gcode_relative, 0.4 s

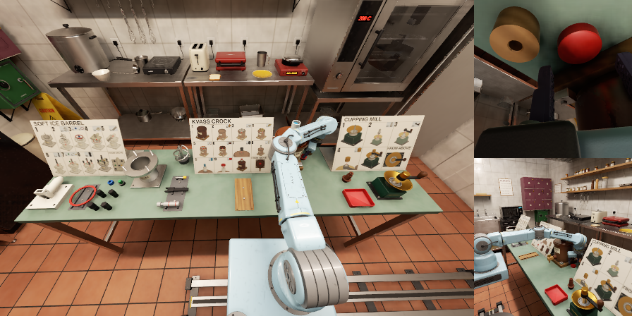R 680 -227 47, 8 16 -98, -91 42 -1, 56. Base. Head 0 49. Camera 18 185 723, 66 0 -75, 0 -100 0

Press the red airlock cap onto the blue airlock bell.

G91 G1 X-3.9 Y4.3 Z-27.3 A0.0 B0.0 C0.0 S55.6
